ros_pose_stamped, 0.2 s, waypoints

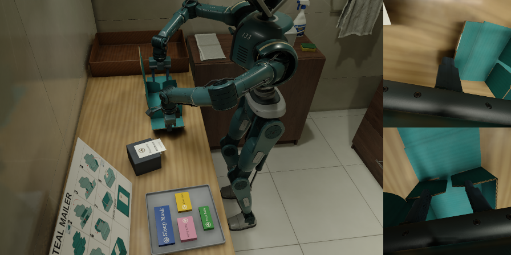R 475 -201 85, 2 1 -100, -100 -2 -2, 61. L 457 176 63, 1 -16 -99, 4 -99 16, 0. Base. Camera 505 1235 986, -10 -75 -66, -99 13 1
right_pose: {position: {x: 0.4747, y: -0.2010, z: 0.0852}, orientation: {x: -0.713, y: 0.701, z: -0.003, w: 0.011}}
right_gripper: {position: 0.0609}
left_pose: {position: {x: 0.4574, y: 0.1765, z: 0.0632}, orientation: {x: 0.997, y: 0.022, z: 0.004, w: 0.080}}
left_gripper: {position: 0.0000}
base: {forward: 0.0000, left: 0.0000, turn_left: 0.000}

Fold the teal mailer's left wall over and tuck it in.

right_pose: {position: {x: 0.4706, y: -0.2033, z: 0.0725}, orientation: {x: -0.712, y: 0.702, z: -0.001, w: 0.005}}
right_gripper: {position: 0.0622}
left_pose: {position: {x: 0.4588, y: 0.1558, z: 0.0738}, orientation: {x: 0.988, y: 0.022, z: 0.007, w: 0.151}}
left_gripper: {position: 0.0021}
base: {forward: -0.0001, left: 0.0001, turn_left: 0.000}
